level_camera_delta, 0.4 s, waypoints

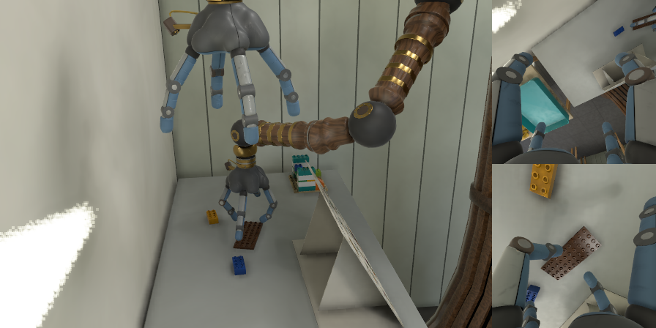R -22 714 1349, 0 100 0, 98 0 -21, 65, tips 0 -42 174, 145 0 158, 0 42 174, -144 0 159. L -33 218 782, 0 100 0, -29 0 96, 195, tips 0 110 179, 110 0 179, 0 -110 179, -110 0 179. Camera 769, -2 37 93, 100 5 0

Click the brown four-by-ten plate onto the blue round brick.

R500510500500500501499t500500500i501500499m500500499r498500498 L500500500
